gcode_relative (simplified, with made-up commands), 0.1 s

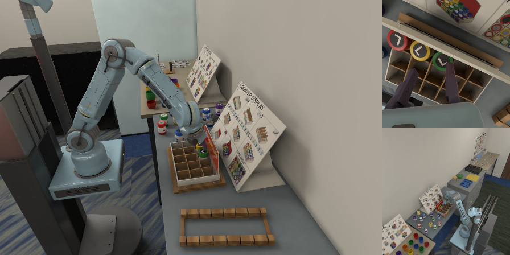R 553 -167 107, 34 24 -91, 59 -80 1, 53. Base. Camera 388 -971 694, 12 84 -52, 98 -17 -4

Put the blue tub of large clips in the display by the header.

G91 G1 X-7.7 Y18.5 Z2.4
